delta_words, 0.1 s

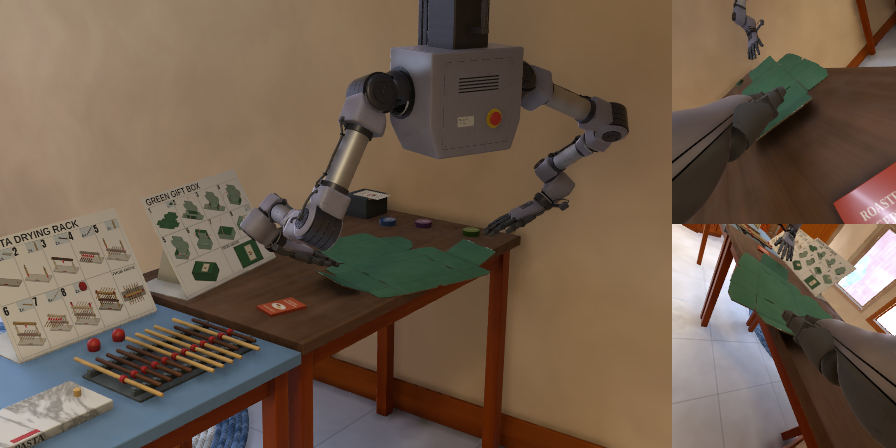R 561 870 2742, -15 99 -4, -97 -16 -17, 30, tips 56 104 74, 30 143 97, 5 154 102, -20 144 98, -44 122 86. L -85 871 2401, 14 99 7, -85 16 -50, 28, tips 56 -104 74, 30 -143 97, 5 -151 106, -20 -144 98, -44 -120 88. Base. Camera 1707, 0 28 96, 100 0 0

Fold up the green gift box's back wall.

R right 8 down 26 away 2 tipaway 1 cw 2 tipright 1 close 1t498500500i500500500m500500500r500500500l500500500 L left 2 down 10 near 2 tipleft 1 close 1t500499500i500500500m500497496r500500500l500498497 B500500500
